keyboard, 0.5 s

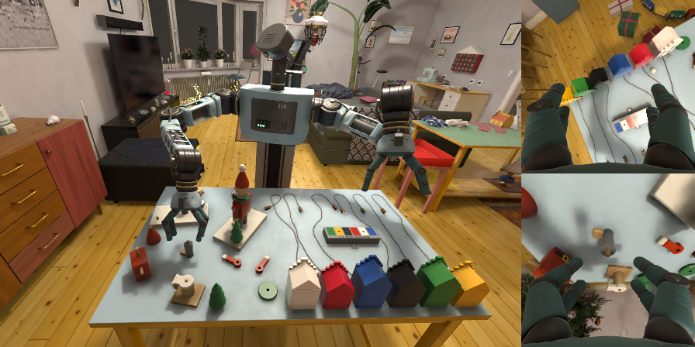R -198 510 513, 0 91 -41, 100 0 1, 67, tips 19 -42 131, 19 42 131, -19 42 131, -19 -42 131. L 354 304 495, 2 88 -47, -89 23 39, 112, tips 19 66 131, 19 -66 131, -19 -66 131, -19 66 131. Base. Camera 607, 2 49 87, 100 -5 0

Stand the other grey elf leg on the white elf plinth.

R> f40 s7 x19 thumb 0 8 0 index 0 -7 0 middle 0 -7 0 ring 0 7 0
